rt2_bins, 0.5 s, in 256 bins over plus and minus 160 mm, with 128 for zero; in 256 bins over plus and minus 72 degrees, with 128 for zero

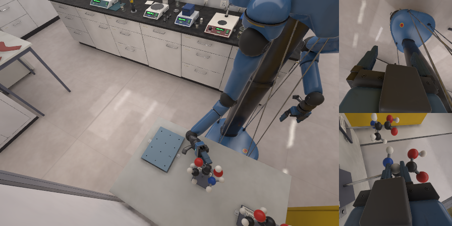R 449 -329 154, 84 42 35, -37 -4 93, 25. L 81 215 63, 0 0 -100, 0 -100 0, 94. Base. Camera 676 -455 1002, -52 -12 -84, -12 99 -6

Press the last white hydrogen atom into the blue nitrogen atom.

0 127 128 128 128 128 128 148 128 128 128 128 128 128 0 128 128 128
